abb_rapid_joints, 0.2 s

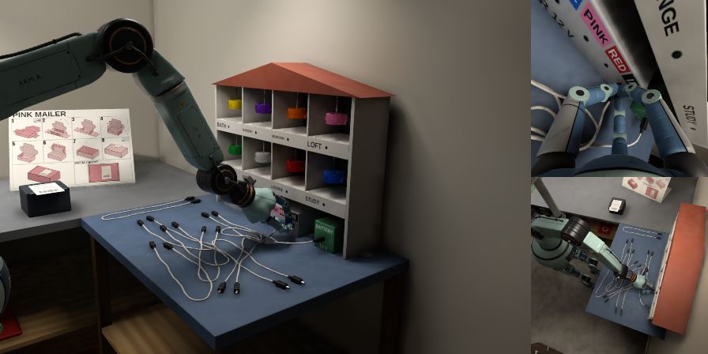R joints 7 55 90 -9 -27 66, 719 -82 44, 82 -4 -58, 25 -88 41, 3, tips 0 -10 145, 3 2 144, -12 8 145. Torso joints 288. Base. Camera -17 -975 454, 58 78 -24, 80 -59 1
MoveAbsJ [7.4,55.1,90.3,-9.2,-27.3,66.0], vmax, fine, tool0;
g_MoveTo 2.5;
Set_thumb [0.0,-10.3,144.7];
Set_index [2.5,1.5,144.4];
Set_middle [-12.4,7.7,145.0];
Set_torso [288.4];
Set_base [0.0,0.0,0.0];

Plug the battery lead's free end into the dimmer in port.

MoveAbsJ [10.3,56.5,87.4,-27.7,-27.6,77.3], vmax, fine, tool0;
g_MoveTo 3.7;
Set_thumb [0.0,7.7,133.9];
Set_index [-6.0,-4.2,138.7];
Set_middle [7.7,-10.5,129.0];
Set_base [0.0,0.1,0.0];
